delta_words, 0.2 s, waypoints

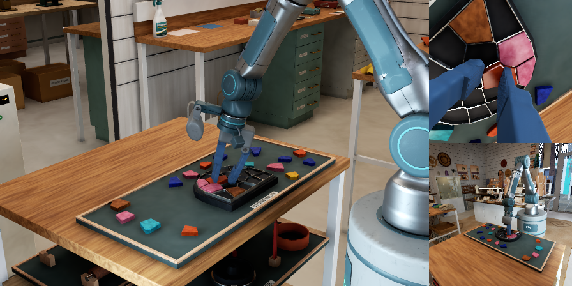R 6 581 1289, -23 97 2, -97 -23 5, 24. Base. Camera 1516, 0 35 93, 100 1 0

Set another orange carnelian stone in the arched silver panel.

R down 1 near 1 tipaway 0 open 15 B500500500
